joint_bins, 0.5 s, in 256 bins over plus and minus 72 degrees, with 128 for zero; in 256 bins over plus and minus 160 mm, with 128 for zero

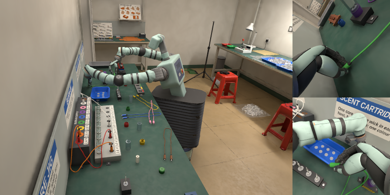R joints 126 15 -68 67 108 -69 76, 526 261 162, -32 33 -89, 81 58 -8, 5, tips 13 29 105, 20 48 105, 6 47 105. L joints 88 54 -37 46 118 -88 -32, 750 312 21, 9 6 -99, -51 86 0, 6, tips 12 -30 104, 21 -49 105, 5 -50 105. Torso joints 71. Base. Camera -257 1689 747, 29 -85 -45, -94 -34 5

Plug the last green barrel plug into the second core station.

137 130 133 124 136 118 102 0 128 128 128 128 128 128 128 128 128 134 141 129 148 130 129 138 0 128 128 128 128 128 128 128 128 128 128 128 128 128
